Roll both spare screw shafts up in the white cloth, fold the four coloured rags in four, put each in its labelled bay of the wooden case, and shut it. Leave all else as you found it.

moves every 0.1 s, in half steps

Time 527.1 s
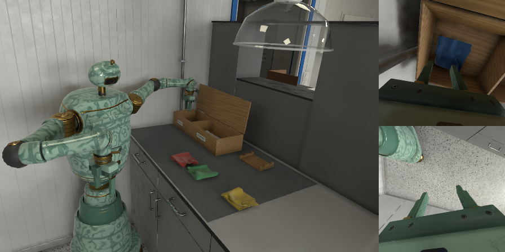C520 R423652471500600500587500451068e353610458 L502649751495599509549511413042e439594715

L504462478492500496500
L504470480494500496500
L502478484496500498500
L500484490496500498500
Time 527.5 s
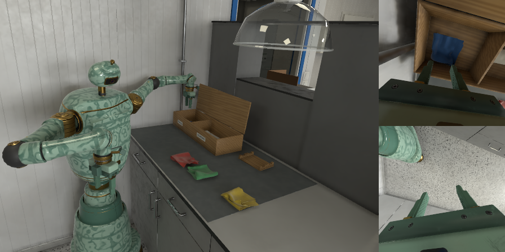C520 R423652471500600500587500451068e353610458 L503642747497600506549506413042e438591714

L500492494
hold
L500500500
hold
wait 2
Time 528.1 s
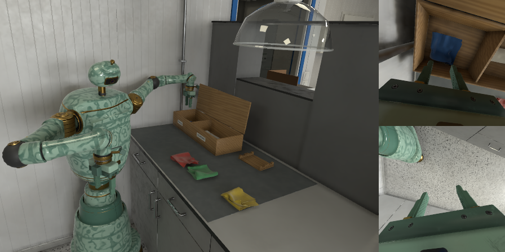C520 R423652471500600500587500451068e353610458 L503641746498600504549505413042e438591714

L498496488500508500503
L496494472500516500500
L494492456498524500500e476496506
L491490448498528500500e474496506
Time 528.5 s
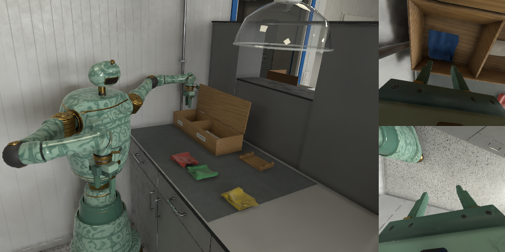C520 R423652471500600500587500451068e353609458 L502640742498600504542505409045e435590715

L491490440498534500500e474492504
L491490434496538500500e476492502
L493490432496538500500
L493492434496538500503
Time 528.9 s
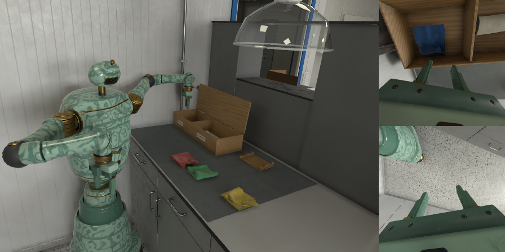C520 R423652471500600500587500451068e353610458 L500638728499600503517503402045e429588716

L493494434496538500500
L493496434496538500500
L493496434496540500500
L495498434498540500500
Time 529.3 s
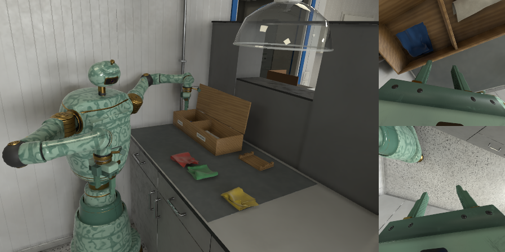C520 R423652471500600500587500451068e353610458 L499637712500600501485501401048e427587716

L495500434498538500500e504506502
L495502434498538500500e508510502
L497504434498538500500
L497506434500538502503
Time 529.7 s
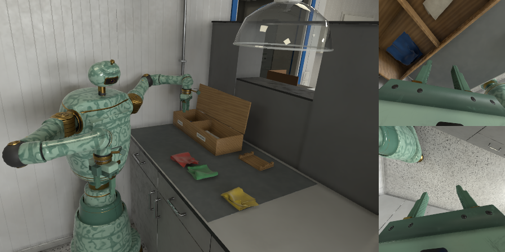C520 R423652471500600500587500451068e353610458 L498637698500600500457501410048e428588716

L497506434500538502500
L497508436498538500500
L497510436498538500500
L497510436500538500500
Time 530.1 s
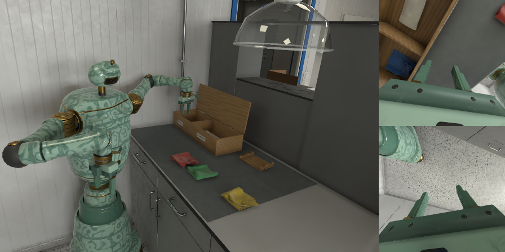C520 R423652471500600500587500451068e353610458 L497639684500600501433500426051e432589715

L499510436500538500500e532518498
L499510436498538500500
L497512438498538500500
L497512442500538500500
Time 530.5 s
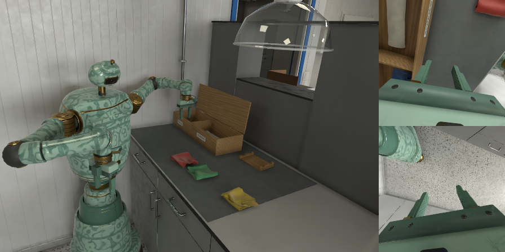C520 R423652471500600500587500451068e353609458 L497642671500600501415500448051e440592714

L497512442500538500500
L497512442498538500503
L497512446498538500500
L497512448500538500500
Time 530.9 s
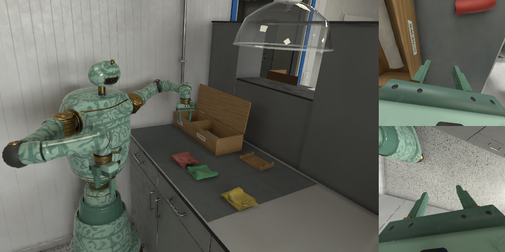C520 R423652471500600500587500451068e353609458 L497644658500600500403500475054e448597712

L497512450500538500500
L497514450498538500500
L497514450498538500500
L495514452500538500500
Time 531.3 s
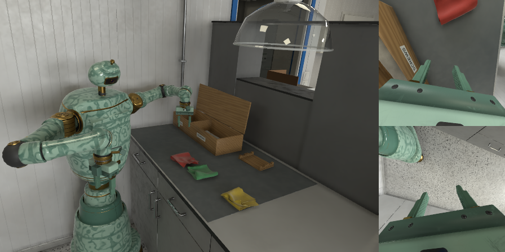C520 R423652471500600500587500451068e353609458 L496647648500600500400500503054e458605708

L498516454500538500503
L498518454500538500500
L498518454498540498500
L496518456498540498500
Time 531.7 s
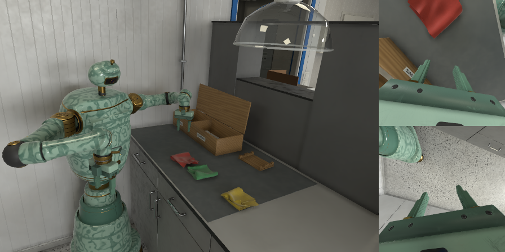C520 R423652471500600500587500451068e353609458 L496651637501600499405501532057e467616701

L496520458500538500500
L498522456500538500500
L500522458500536500500
L498524458500538498500
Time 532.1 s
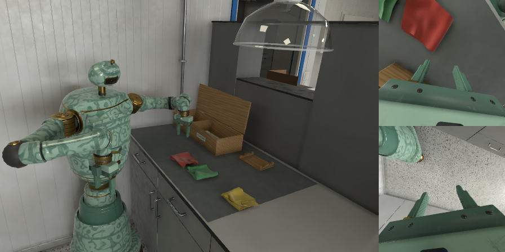C520 R423652471500600500587500451068e353609458 L495655629501600499416501555057e473622694

L498526458498538498500
L500528458498538498500
L502534460498538498500
L500538460498538498500
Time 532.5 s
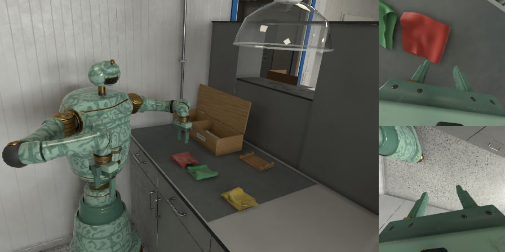C520 R423652471500600500587500451068e353609458 L495661620502600498435502576057e477626688

L500538466498534498500
L500534472498528498503
L500524480500520498500
L500516486500514498500
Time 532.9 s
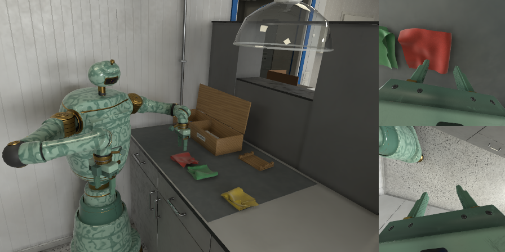C520 R423652471500600500587500451068e353609458 L495669613502600497455503589060e479630684

hold
L500502500498502500500
hold
hold
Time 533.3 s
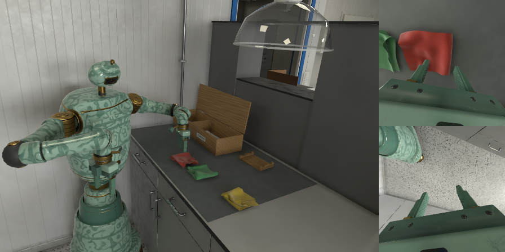C520 R423652471500600500587500451068e353609458 L495671612502600496459504591060e479631683

L498504500500496500500
L496508500500490500500
L496514500500484500500
L498516500500482500503
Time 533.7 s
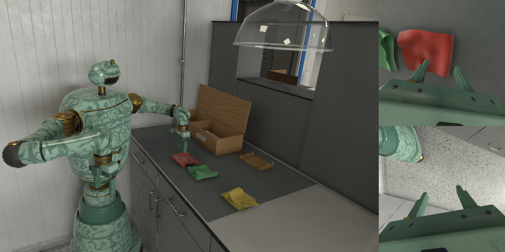C520 R423652471500600500587500451068e353609458 L495672612502600497455504589060e479632684

L498516498500482502500
L496516500500484502500
L498512500500488500500
L498508500500492500500
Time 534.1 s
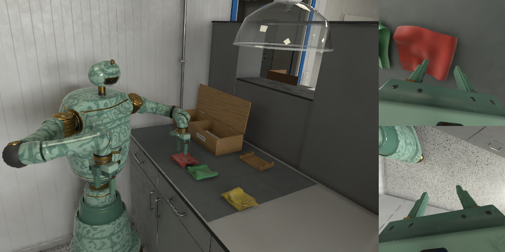C520 R423652470500600500587500451068e353609458 L495676612502600497444503583063e478634683

hold
hold
hold
L500506502
L500514502
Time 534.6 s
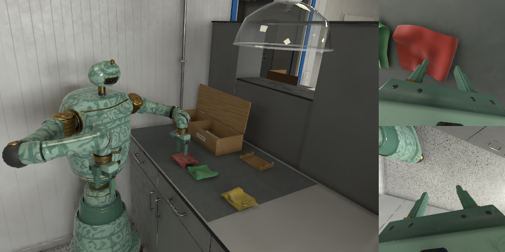C520 R423652471500600500587500451068e353609458 L494676612502600497442504581063e478635683

L500518502
L498518500
L498518500
L500516502502500498500
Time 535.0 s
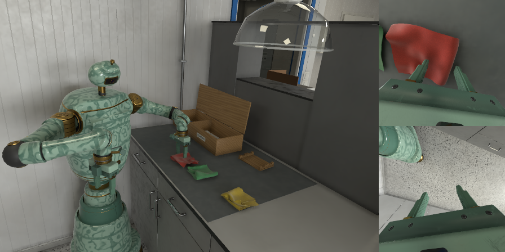C520 R423652471500600500587500451068e353609458 L494680612502600497442503581063e477636684

L500510502
L500502500500500500500
hold
hold
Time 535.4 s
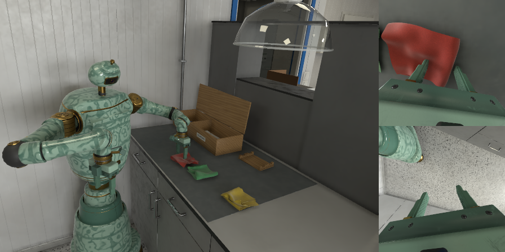C520 R423652471500600500587500451068e353609458 L495682612502600498442503581063e477637683

L498500500
L498502500
L500504500
L500504500
L500504500
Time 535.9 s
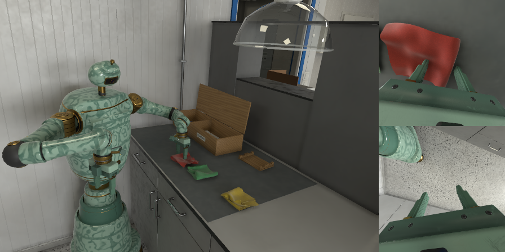C520 R423652471500600500587500451068e353609458 L495683612502600498442503581063e477637683

L500504500
L500506500
L500506500
hold
hold
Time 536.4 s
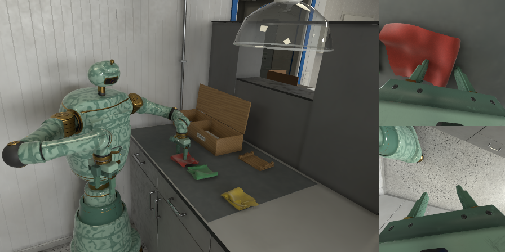C520 R423652471500600500587500451068e353609458 L495684612502600498442503581063e477637683

hold
L500504500
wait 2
L500504500500500500493
L502504498
L504504496500500500493
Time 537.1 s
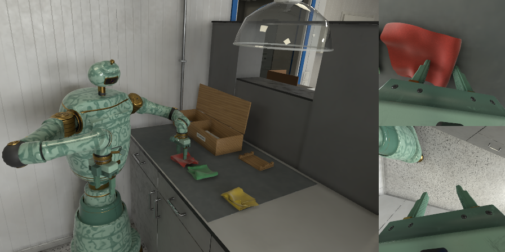C520 R423652471500600500587500451068e353609458 L495684612502600498442503581050e477637683

L504504494
L502504494500500500492
L504504494
L502506496500500500494
